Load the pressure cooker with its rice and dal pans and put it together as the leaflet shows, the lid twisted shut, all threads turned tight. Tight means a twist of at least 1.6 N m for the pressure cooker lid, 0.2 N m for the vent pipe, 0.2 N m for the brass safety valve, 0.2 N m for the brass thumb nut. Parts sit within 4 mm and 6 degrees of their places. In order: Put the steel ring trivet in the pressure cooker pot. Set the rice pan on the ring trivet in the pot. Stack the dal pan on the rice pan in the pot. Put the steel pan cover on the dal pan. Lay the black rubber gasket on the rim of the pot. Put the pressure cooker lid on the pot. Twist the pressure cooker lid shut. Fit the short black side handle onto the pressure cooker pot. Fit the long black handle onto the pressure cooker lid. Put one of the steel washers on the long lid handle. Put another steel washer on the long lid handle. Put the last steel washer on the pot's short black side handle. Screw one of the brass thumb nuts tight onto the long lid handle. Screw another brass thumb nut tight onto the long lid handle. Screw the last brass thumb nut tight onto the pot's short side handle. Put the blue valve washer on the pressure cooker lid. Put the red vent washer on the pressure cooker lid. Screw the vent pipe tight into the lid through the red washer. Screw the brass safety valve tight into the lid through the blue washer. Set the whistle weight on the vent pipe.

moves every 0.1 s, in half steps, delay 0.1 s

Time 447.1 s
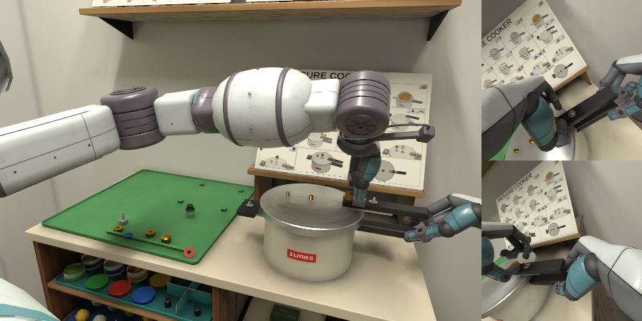C519 R589588396422557526533501595011t522537653i523580654m509555578e582575252 L562574409501600504467504406013t526466633i526419635m509446593e442535418

L452500521t497498500
L460502498t496497499
L474502466e495498503
L508500459e518496489
L535498476t501500500e536496478
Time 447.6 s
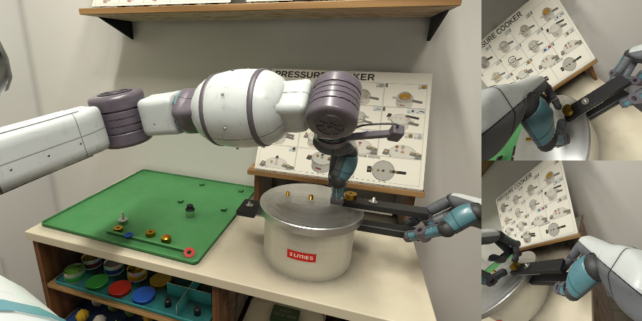C519 R589588396422557526533501594011t522537653i523580654m509555578e582575252 L552574407502600505467505406013t523465633i526418635m509446593e437536421

L549500483e544496472
L550502478e546492469
L540502502i501506498
L524498537
L493500543i500501500
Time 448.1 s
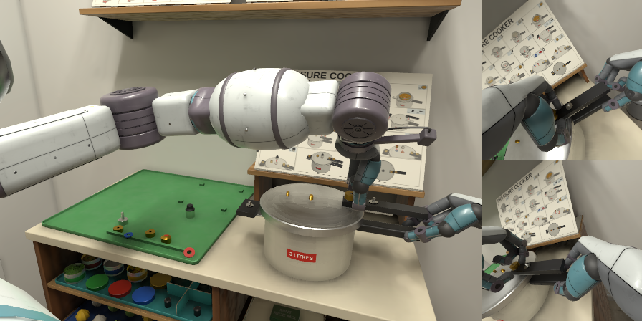C519 R589588396422557526533501595011t522537653i523580654m509555578e582575252 L563574405501600504468505406013t524465633i526419635m509446593e445535416

L465500524
L453500517i500499501
L452500521t497499499i500499500e454502529
L460502498t496497498e468498519
L473500468t496497498e491494505
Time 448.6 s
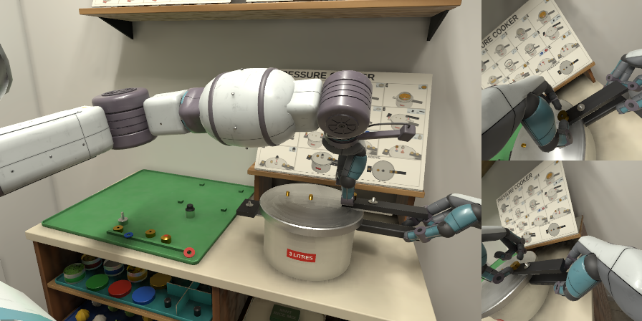C519 R589588396422557526533501594011t522537653i523580654m509555578e582575252 L555574411502600505468505406014t525467634i526418635m509446593e436536421

L506500459t499499500
L534498474
L549502481t501500501i500501500
L552502478t501500500
L544502501i501507498
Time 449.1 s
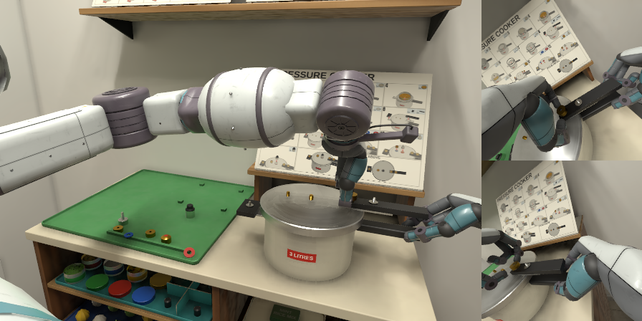C519 R589588396422557526533501595011t522536653i523580654m509555578e582575252 L559574405502600504468504405015t524465633i525413637m509446593e444535417

L526500534i501506498e509494494
L491500542i500501500
L467500523
L469500506i500499500
Lt495501500i500499500
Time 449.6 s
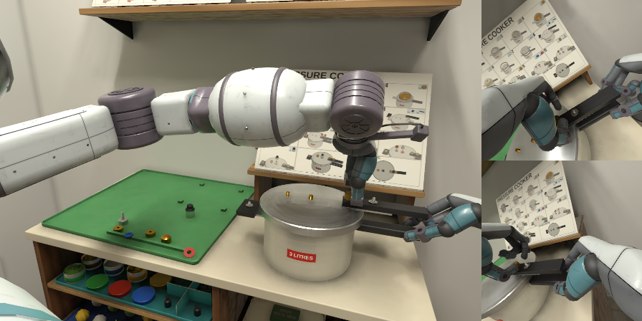C519 R589588396422557526532501595011t522537653i523580654m509555578e582575252 L560574409502600504467505406011t530464633i526419635m509446593e442535418

Lt492502500
hold
L489500507t490503500
L476500517t489503501
L458500522t488503501
L452502498t487503500
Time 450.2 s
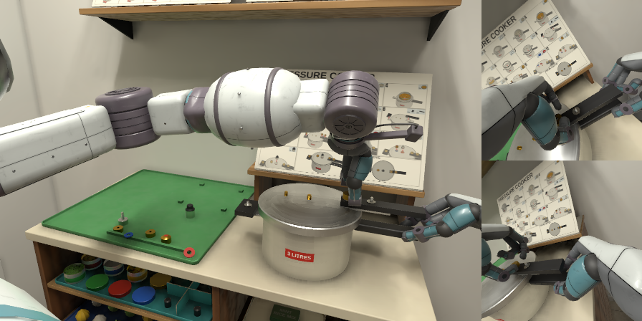C519 R588588396422557526532501595011t523536654i523580654m509555578e582575252 L558574410502600505468505406013t533465634i526418635m509446593e439535420

L461504471t485501499e480496511
L505502464t497498499
L538500479499498502500t503498500
L539502500498488501500t505498500
L524502506500476500500e534480474
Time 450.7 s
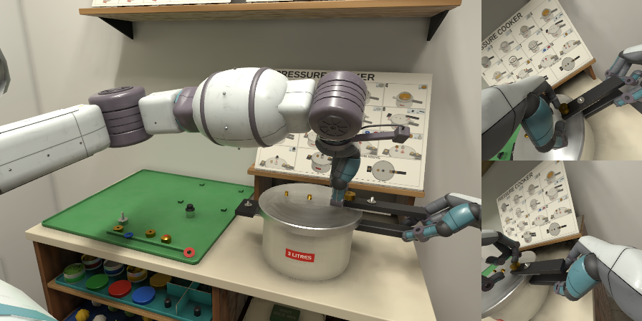C519 R589588396422557526533501595011t522536654i523580654m509555578e582575252 L556574406501600504470504405016t521466633i525415636m509446593e441535418

L506500507502468499500i501504499e528460474
L501498502502466499500t501500500e526450472
Re500500500 L500502500500466500500i500501500e527454470
L500502500501466502500e529458468
L502498499501466502500e530460465
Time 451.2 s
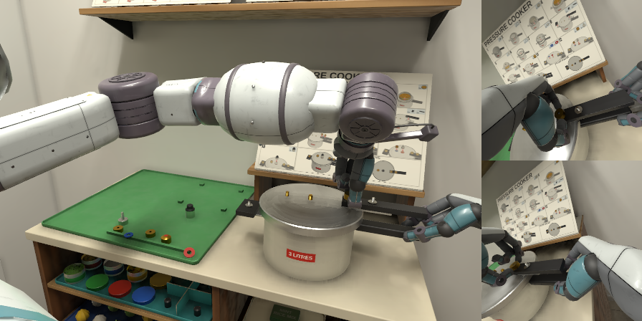C519 R589588396422557526533501595011t522536654i523580654m509555578e582575252 L558575407501600504498504400013t524465633i526419635m509446593e448525411

L501500498501468502500i500499500
L502500499500480500500
hold
hold
hold
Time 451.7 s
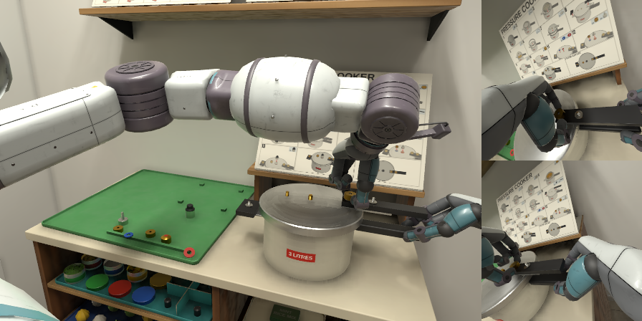C519 R589588396422557526533501595011t522536654i523580654m509555578e582575252 L558575407500600504516504401013t524465633i526418635m509446593e452522408

Lt500498500i500502500
Rt504531488i505471489 L500498500502502501500t500495500i500505500
hold
L500500500500502500500i500500499
Lt501500499i501504498m500500499
Lt501493496i502511495m500500496
